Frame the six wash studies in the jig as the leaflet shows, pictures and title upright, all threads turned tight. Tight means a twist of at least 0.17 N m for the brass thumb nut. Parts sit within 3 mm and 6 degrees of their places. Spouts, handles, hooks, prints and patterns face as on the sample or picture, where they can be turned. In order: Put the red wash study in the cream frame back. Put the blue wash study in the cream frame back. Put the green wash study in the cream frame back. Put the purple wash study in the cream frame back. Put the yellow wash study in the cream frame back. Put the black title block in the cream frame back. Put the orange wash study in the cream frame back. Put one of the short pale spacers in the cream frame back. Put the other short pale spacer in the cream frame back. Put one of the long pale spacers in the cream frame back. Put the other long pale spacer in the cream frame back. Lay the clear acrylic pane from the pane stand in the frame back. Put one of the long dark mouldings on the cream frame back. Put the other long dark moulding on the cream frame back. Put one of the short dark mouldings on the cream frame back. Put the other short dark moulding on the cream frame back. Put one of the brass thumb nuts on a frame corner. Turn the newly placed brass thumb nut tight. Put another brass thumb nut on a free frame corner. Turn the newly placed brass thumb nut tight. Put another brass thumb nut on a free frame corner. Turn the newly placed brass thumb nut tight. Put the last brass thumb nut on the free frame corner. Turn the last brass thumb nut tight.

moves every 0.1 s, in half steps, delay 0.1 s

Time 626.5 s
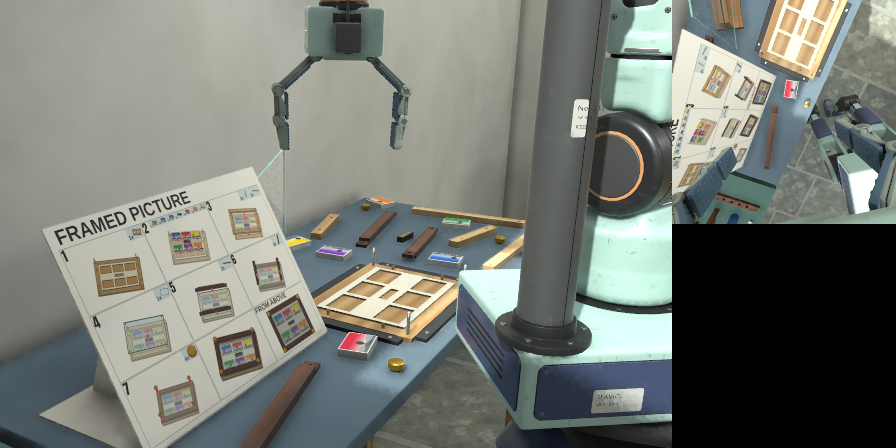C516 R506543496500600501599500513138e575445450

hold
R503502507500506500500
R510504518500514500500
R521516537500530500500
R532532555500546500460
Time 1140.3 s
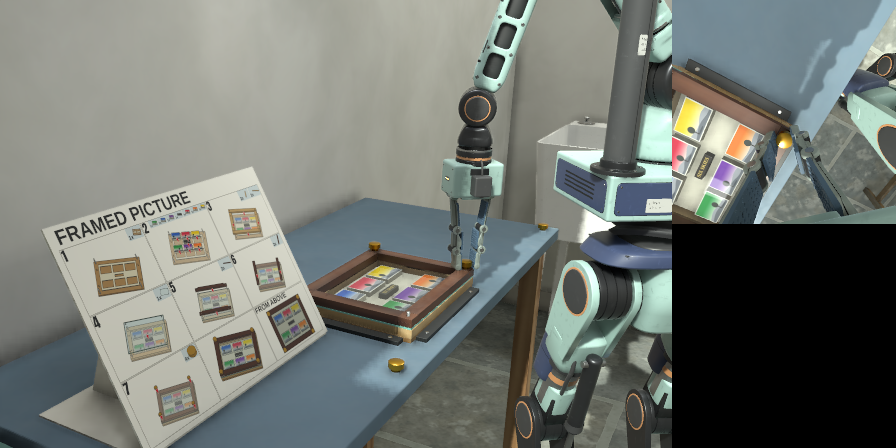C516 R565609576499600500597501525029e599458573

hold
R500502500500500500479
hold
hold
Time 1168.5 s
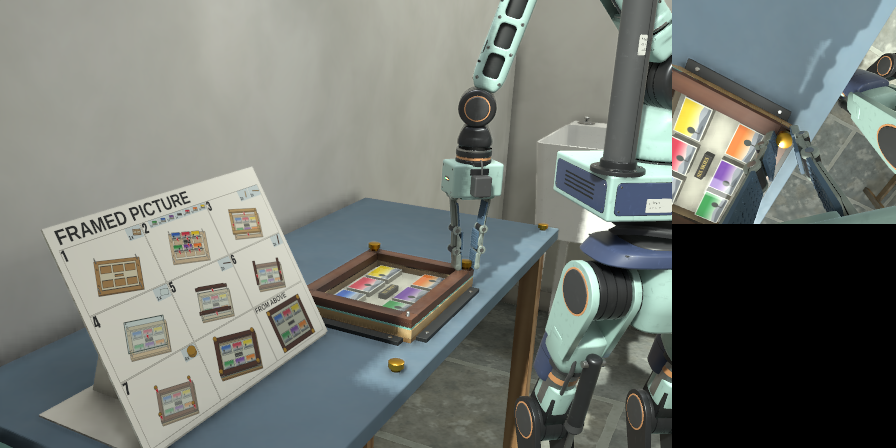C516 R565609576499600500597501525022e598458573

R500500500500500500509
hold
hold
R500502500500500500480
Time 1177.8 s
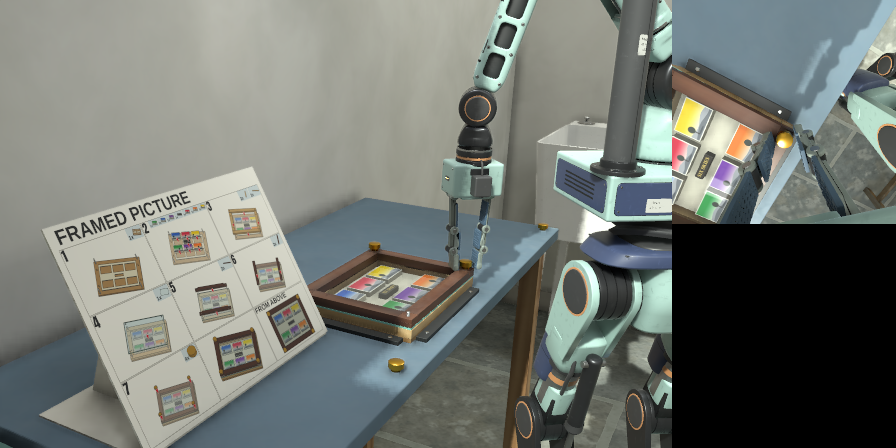C516 R565609576499600500597501524027e598458573

hold
hold
hold
hold
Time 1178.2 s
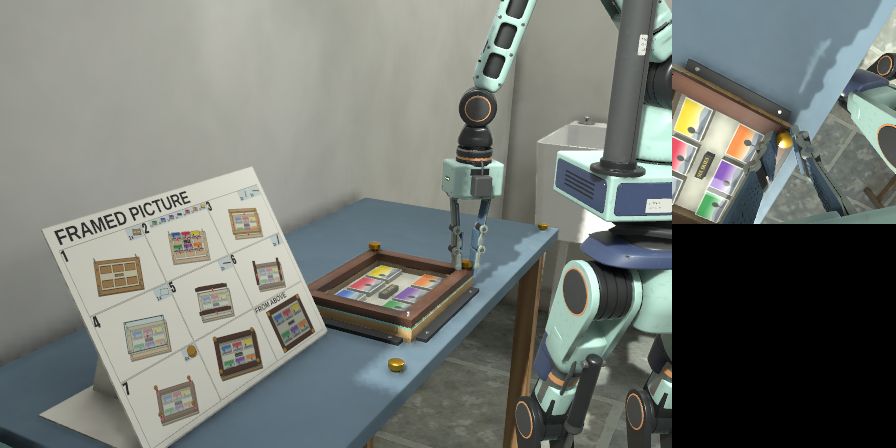C516 R565609576499600500597501524022e598458573

hold
R500500500500500500510
hold
hold
hold
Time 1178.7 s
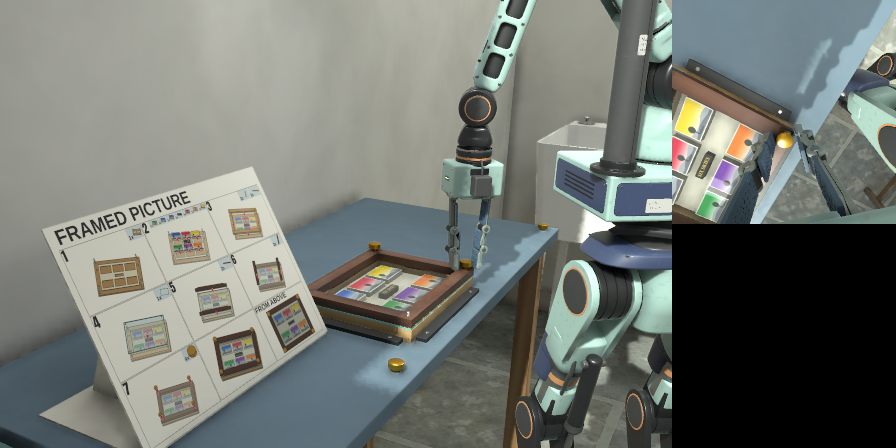C516 R564609576499600500597501524032e599458573

R500502500500500500479
hold
hold
hold
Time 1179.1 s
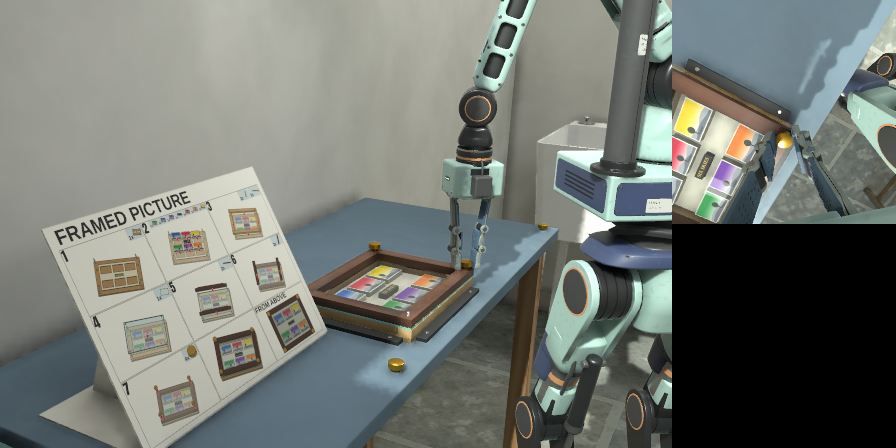C516 R565609576499600500597501524023e598458573

hold
hold
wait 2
R500500500500500500510
hold
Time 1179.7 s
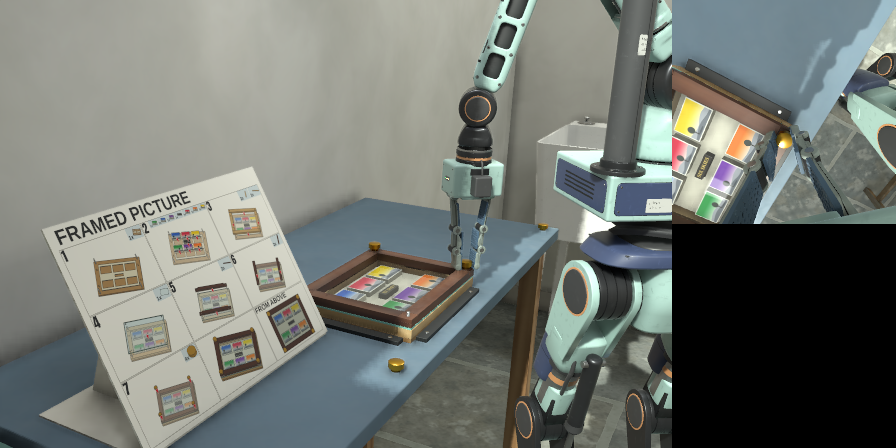C516 R565609576499600500597501524022e598458573

hold
hold
R500502500500500500479
hold
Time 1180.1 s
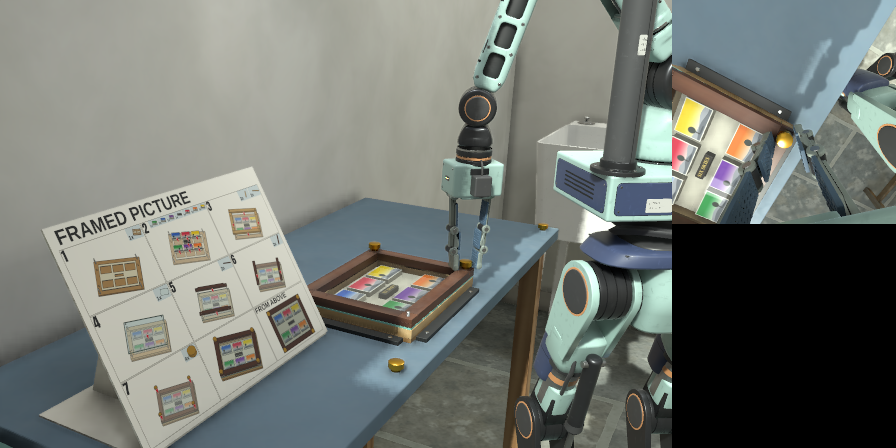C516 R565609576499600500597501524032e599458573

hold
hold
hold
hold
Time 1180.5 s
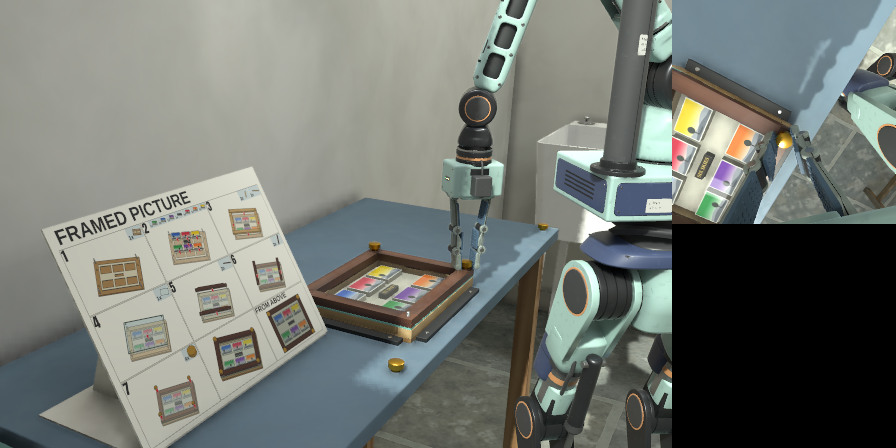C516 R565609576499600500597501524022e598458573

hold
hold
R500500500500498500510
hold
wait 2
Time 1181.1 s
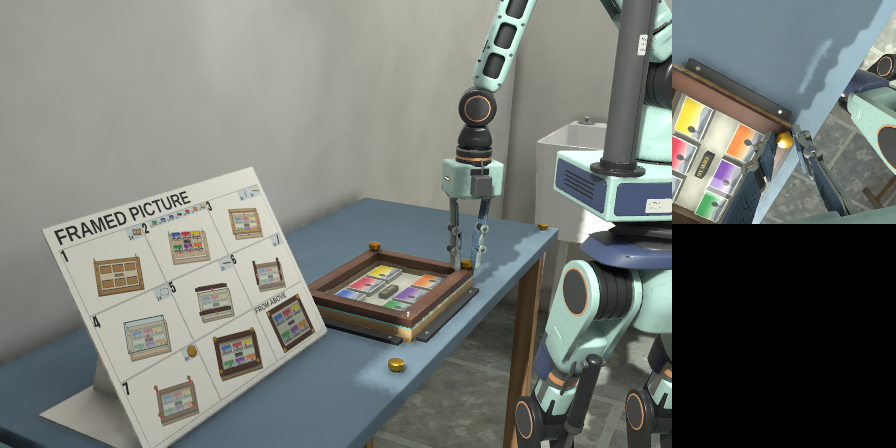C516 R564609576499600500597501525032e598458573

R500502500500502500479
hold
hold
hold
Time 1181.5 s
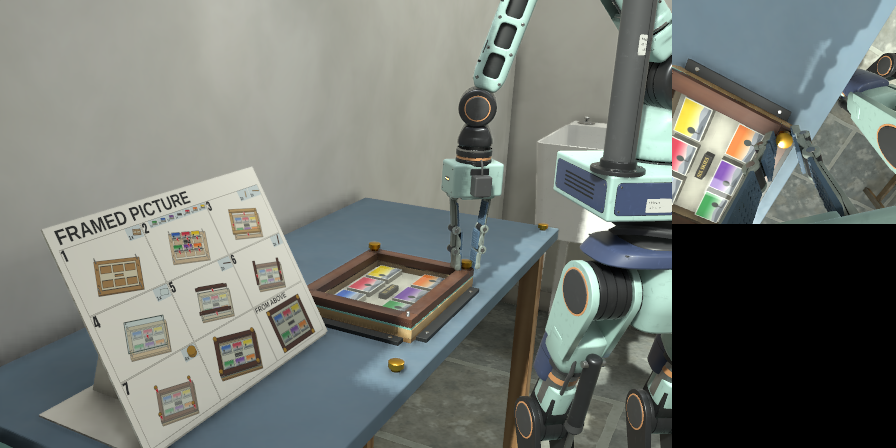C516 R565609576499600500597501524023e598458573

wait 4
R500500500500500500510
R500500500500500500509
hold
hold
hold
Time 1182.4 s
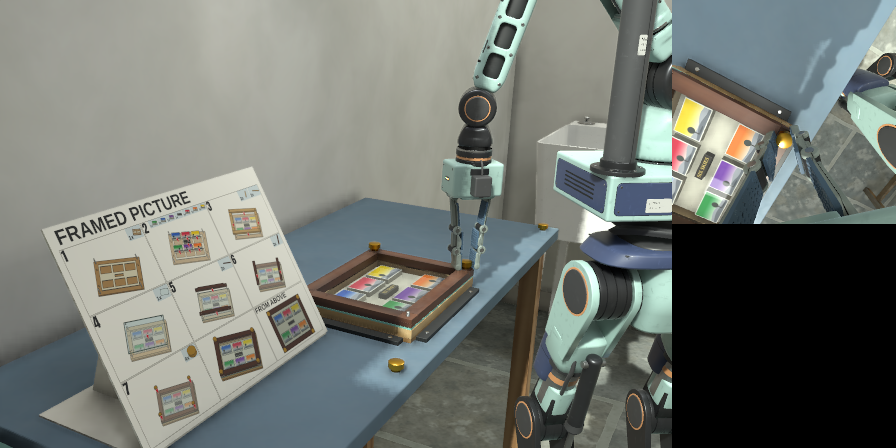C516 R565609576499600500597501524022e598458573

hold
hold
hold
R500502500500500500480
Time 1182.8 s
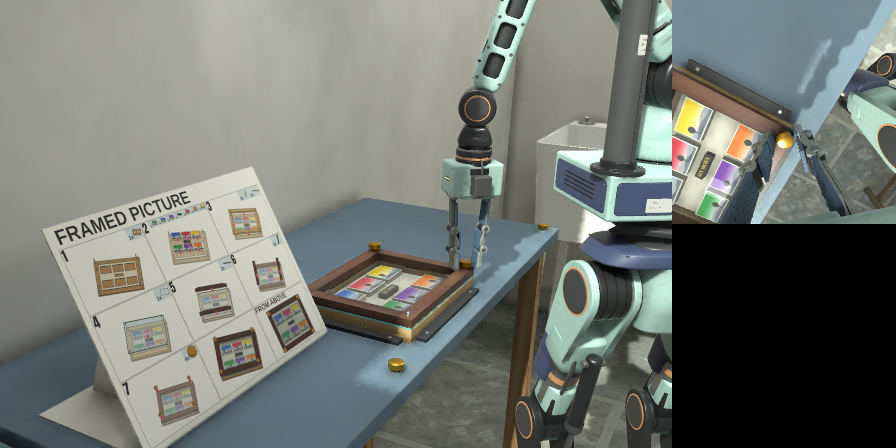C516 R565609576499600500597501524031e598458573

hold
hold
hold
hold
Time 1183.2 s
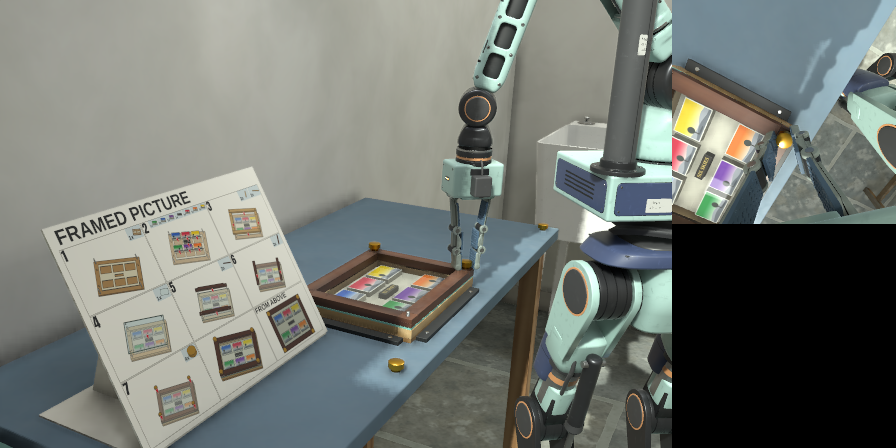C516 R565609576499600500597501524022e598458573

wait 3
R500500500500500500510
R500500500500500500509
hold
hold
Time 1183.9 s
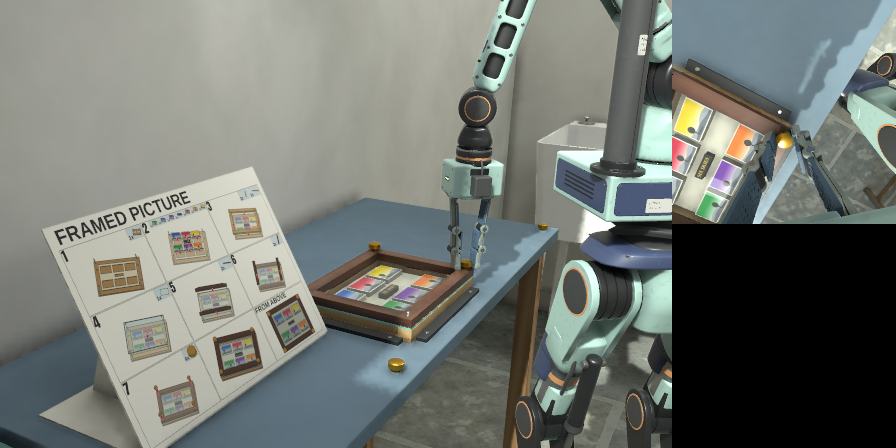C516 R564609576499600500597501524032e598458573

R500502500500500500480
hold
hold
hold
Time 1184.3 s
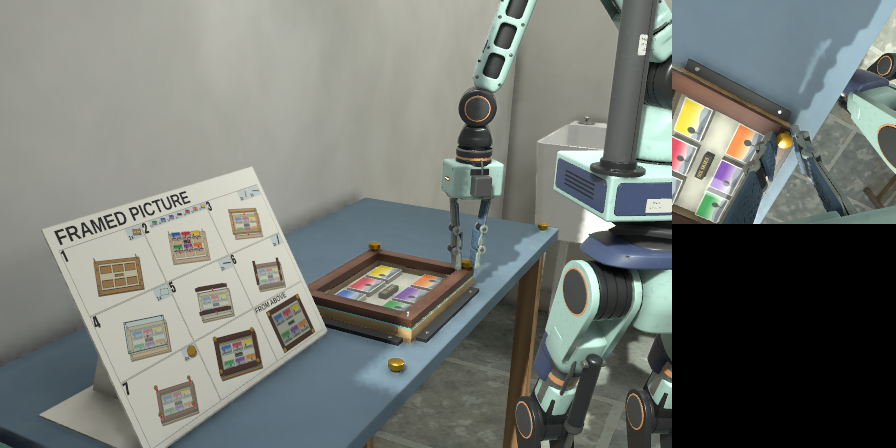C516 R565609576499600500597501524023e598458573

hold
hold
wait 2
R500500500500500500510
R500500500500500500509
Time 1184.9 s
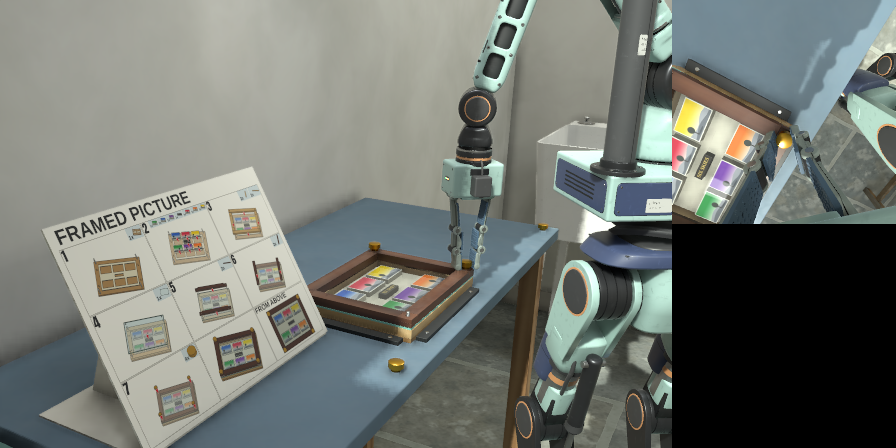C516 R565609576499600500597501524023e598458573

hold
hold
R500502500500500500480
hold
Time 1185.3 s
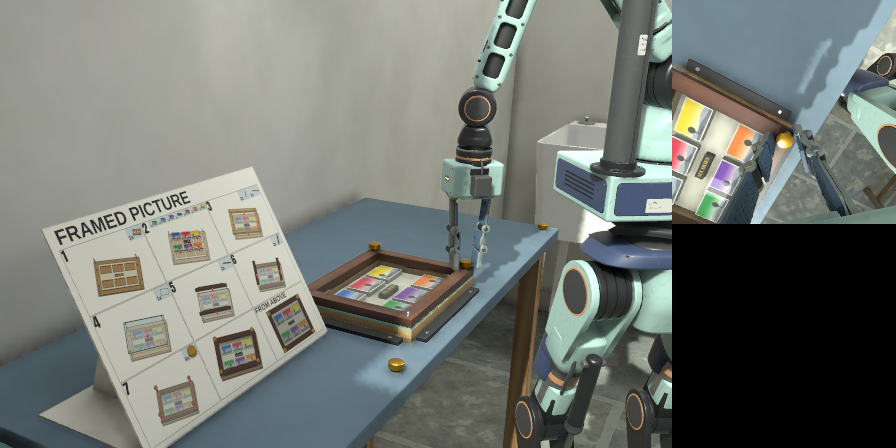C516 R565609576499600500597501524026e598458573

hold
hold
hold
hold
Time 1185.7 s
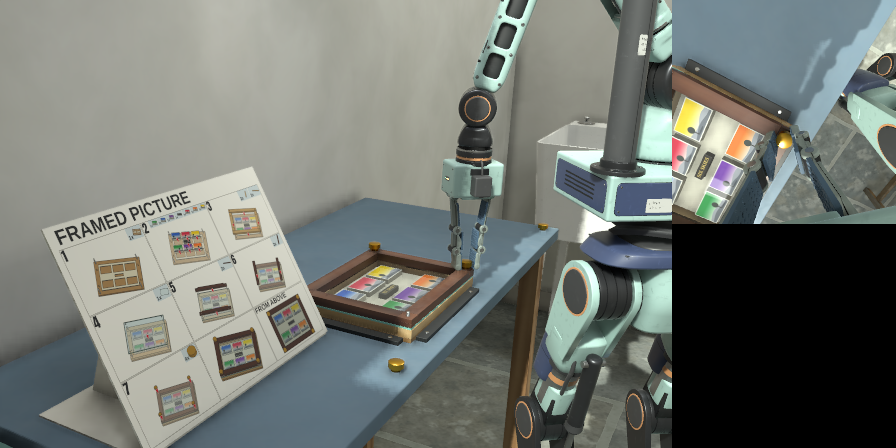C516 R565609576499600500597501524022e598458573

hold
hold
R500500500500500500510
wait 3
R500502500500500500479
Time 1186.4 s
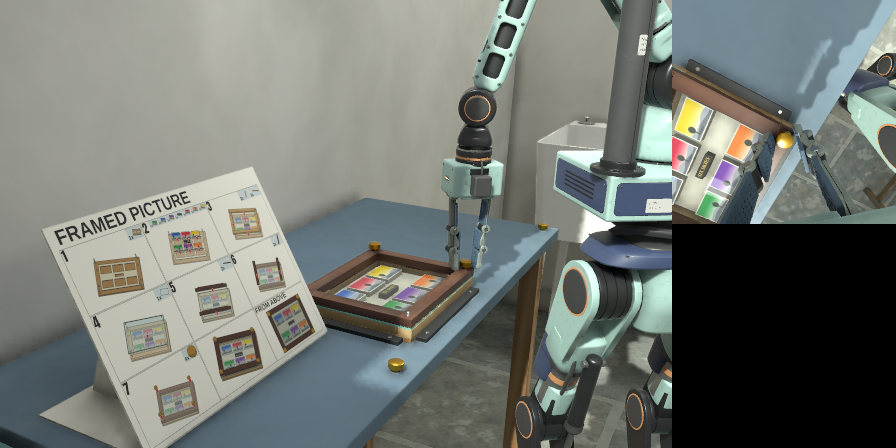C516 R564609576499600500597501524032e599458573

hold
hold
hold
hold
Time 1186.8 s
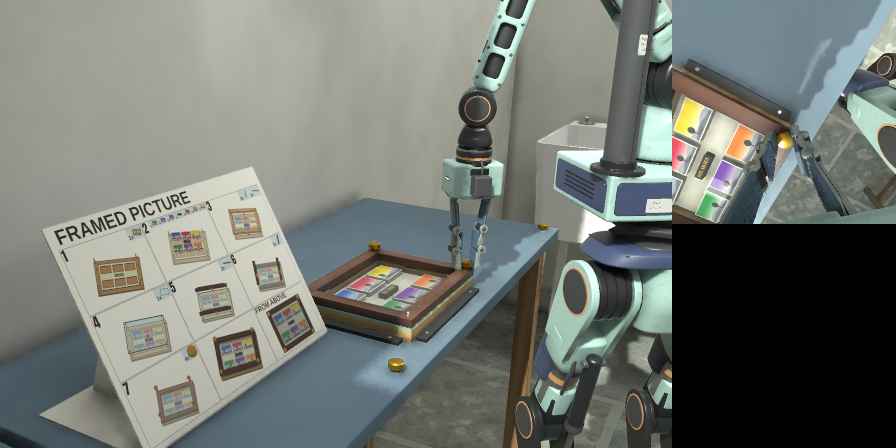C516 R565609576499600500597501524022e598458573

hold
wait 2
R500500500500500500510
hold
hold
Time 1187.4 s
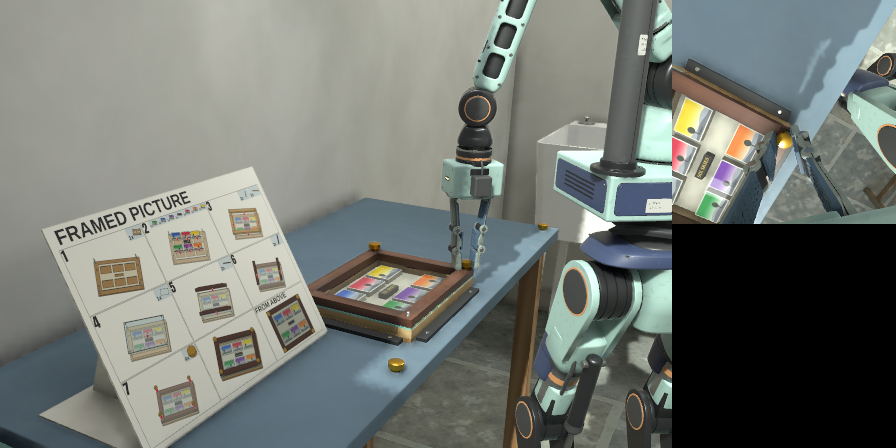C516 R565609576499600500597501524026e599458573

hold
R500502500500500500479
hold
hold
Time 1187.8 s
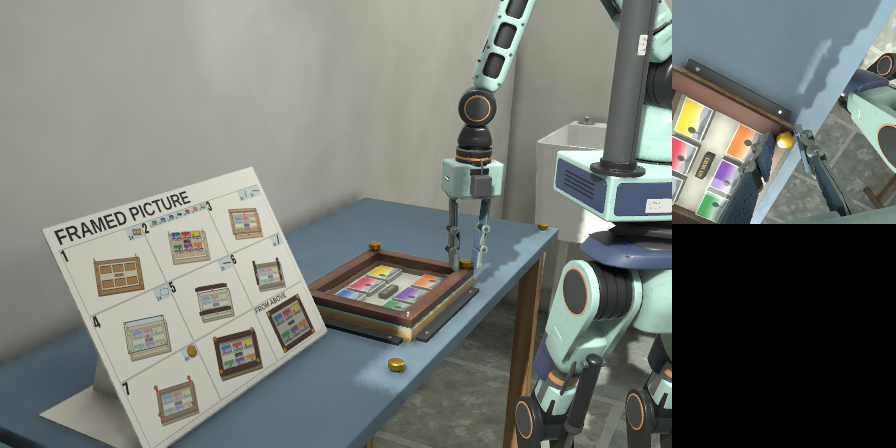C516 R565609576499600500597501524030e598458573

hold
hold
hold
hold
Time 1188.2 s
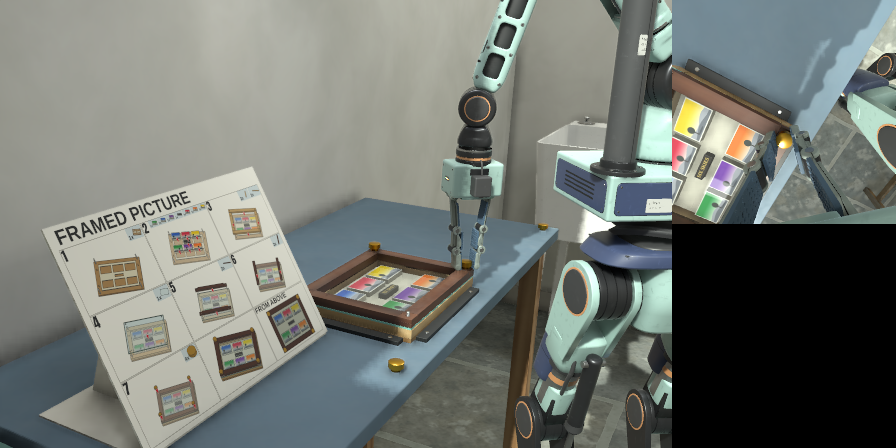C516 R565609576499600500597501524022e598458573

hold
R500500500500498500510
hold
hold
hold
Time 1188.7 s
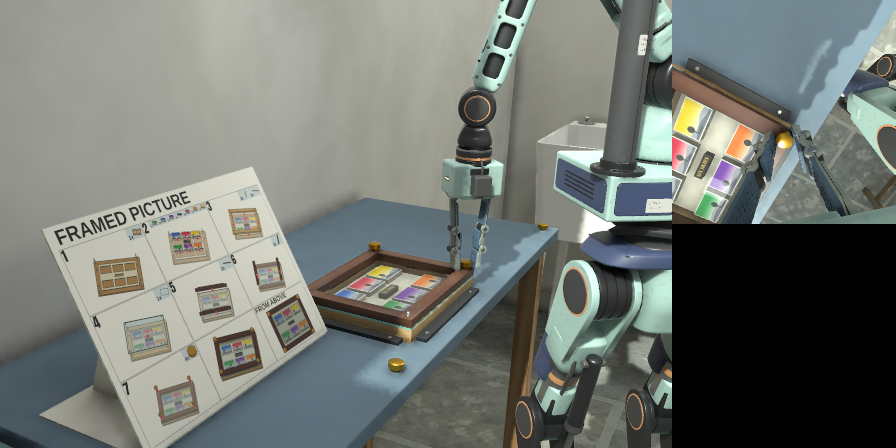C516 R565609576499600501597501525032e598458573

R500502500500500500479
hold
hold
hold
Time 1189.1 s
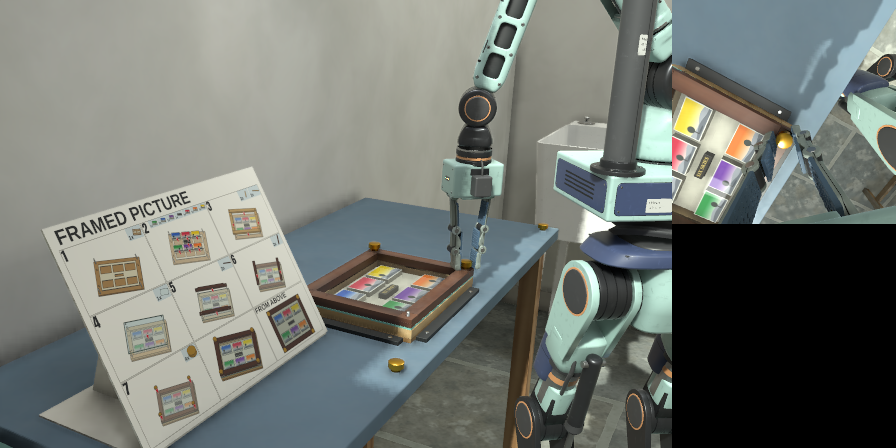C516 R565609576499600500597501525023e598458573

hold
hold
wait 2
R500500498500500500510
R500500498500500500509
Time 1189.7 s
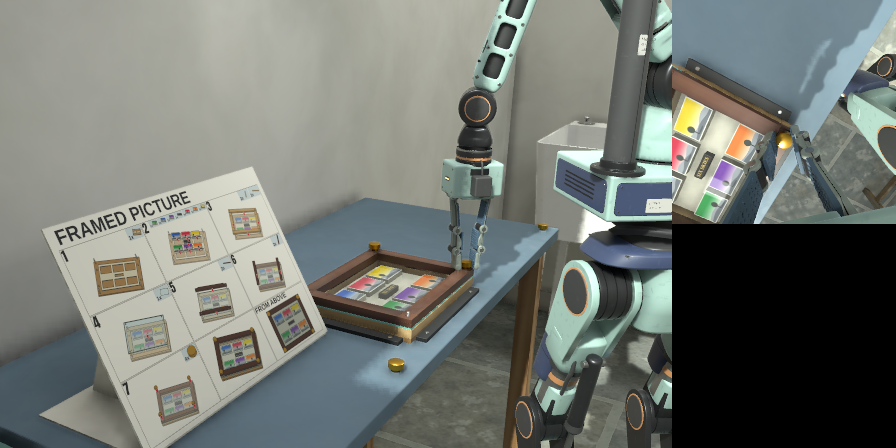C516 R565609576499600500597501525022e598458573

hold
hold
R500502500500500500480
hold
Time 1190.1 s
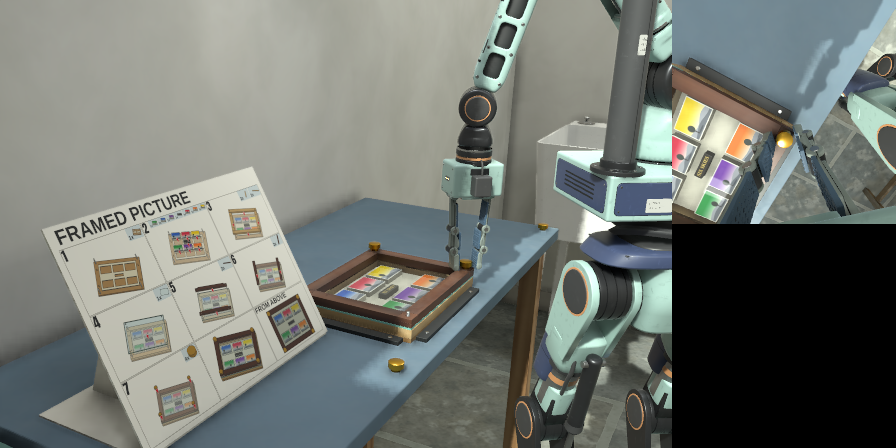C516 R565609576499600500597501525030e598458573

hold
hold
hold
hold
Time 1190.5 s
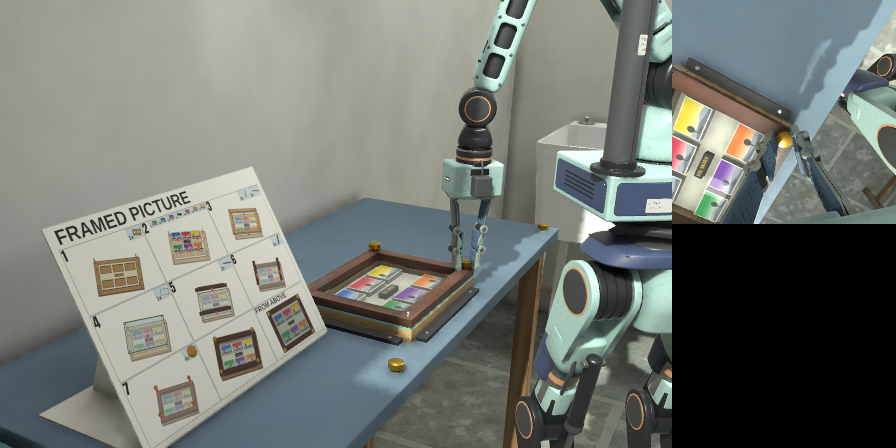C516 R565609576499600501597501525022e598458573

hold
hold
R500500500500500500510
hold
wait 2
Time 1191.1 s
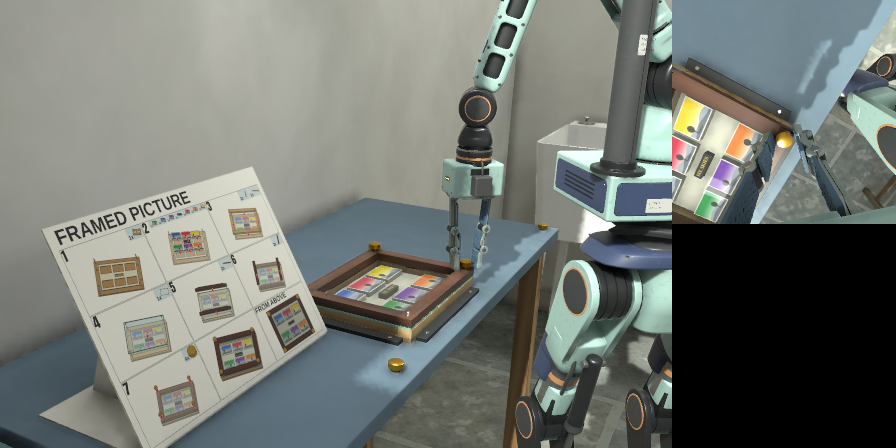C516 R565609576499600501597501525032e599458573

R500502500500500500479
hold
hold
hold
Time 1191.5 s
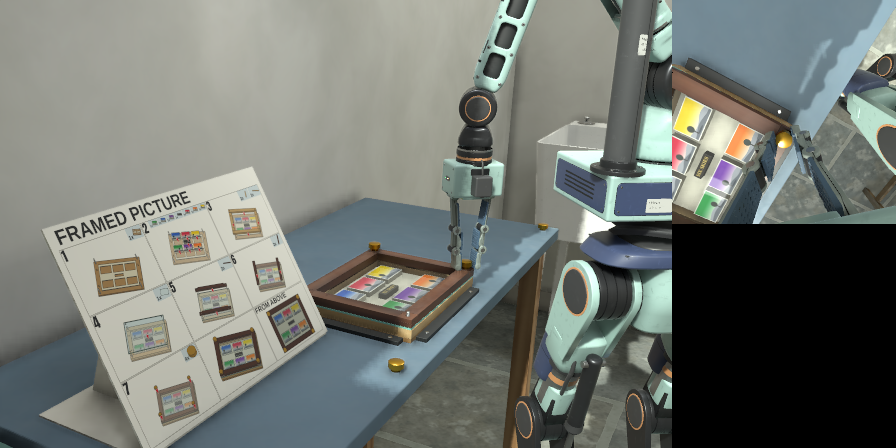C516 R565609576499600501597501525023e598458573

hold
hold
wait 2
R500500500500500500510
hold
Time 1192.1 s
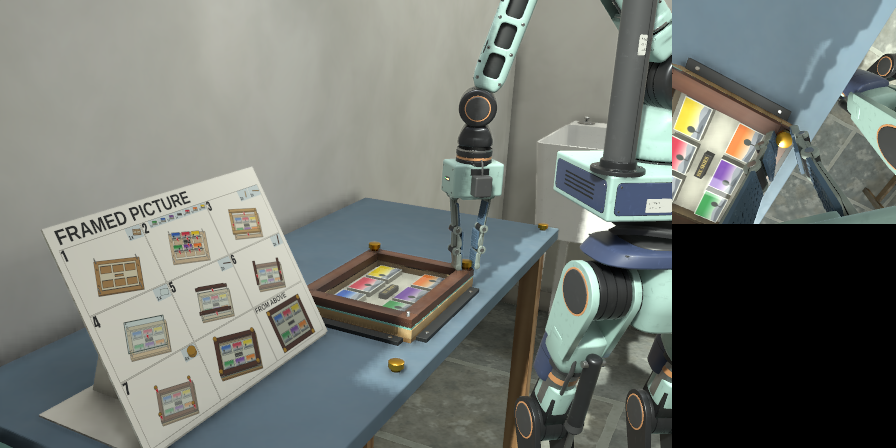C516 R565609576499600501597501525022e598458573

hold
hold
R500502500500500500479
hold
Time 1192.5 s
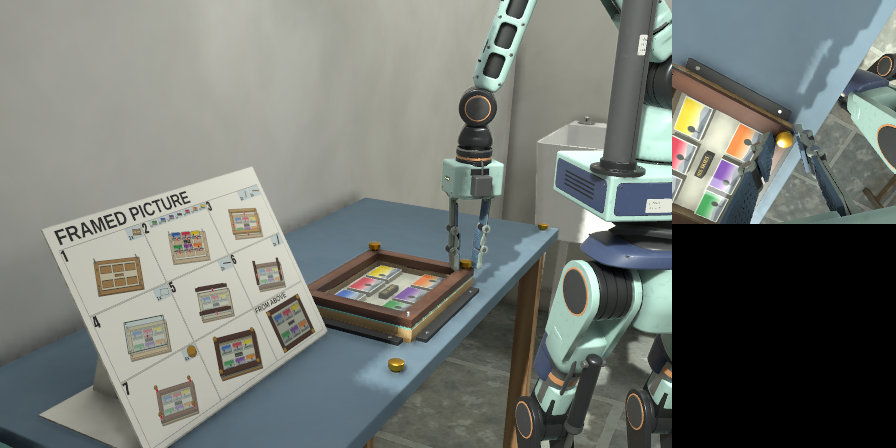C516 R565609576499600501597501525032e599458573

hold
hold
hold
hold
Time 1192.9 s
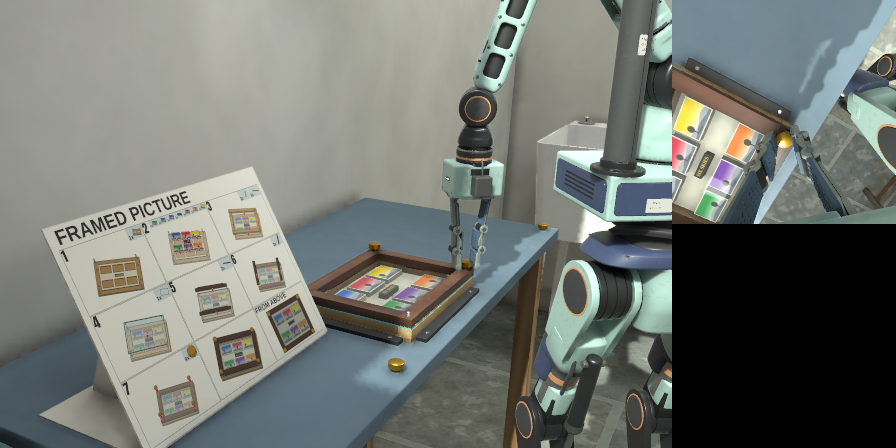C516 R565609576499600501597501525022e598458573

hold
hold
R500500500500500500510
hold
hold
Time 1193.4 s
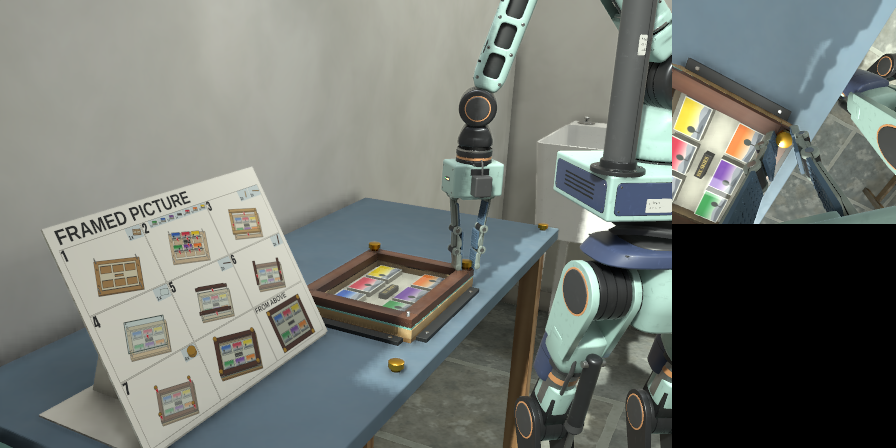C516 R565609576499600500597501525029e599458573

hold
R500502500500500500479
hold
hold
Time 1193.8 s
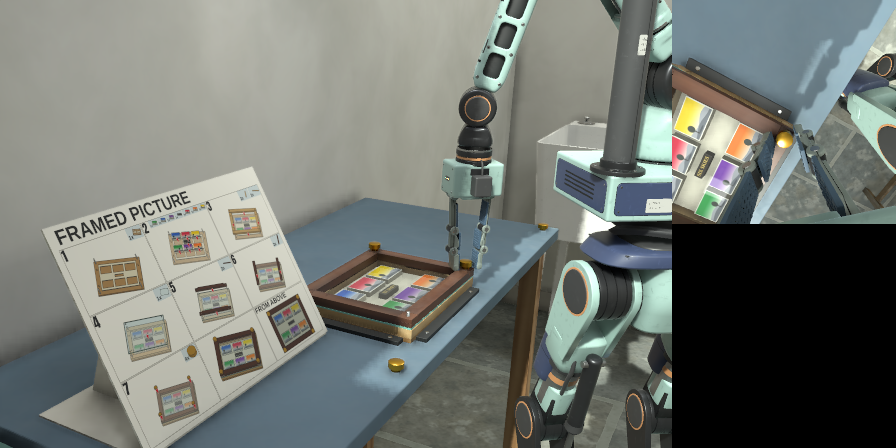C516 R565609576499600500597501525029e598458573

hold
hold
hold
hold
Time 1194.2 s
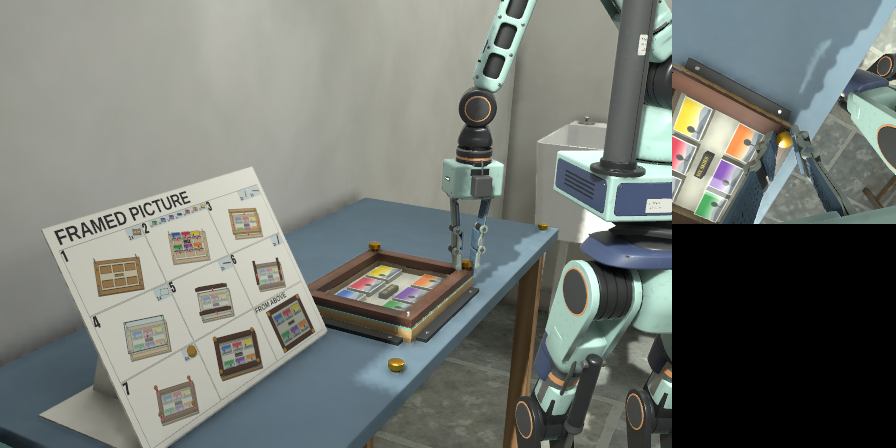C516 R565609576499600501597501525022e598458573

hold
R500500500500500500510
hold
hold
hold
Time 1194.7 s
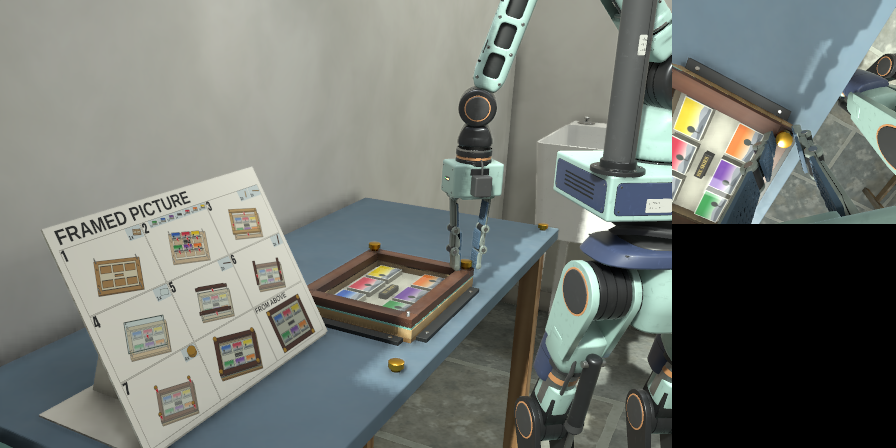C516 R565609576499600501597501525032e599458573

R500502500500500500479
hold
hold
hold
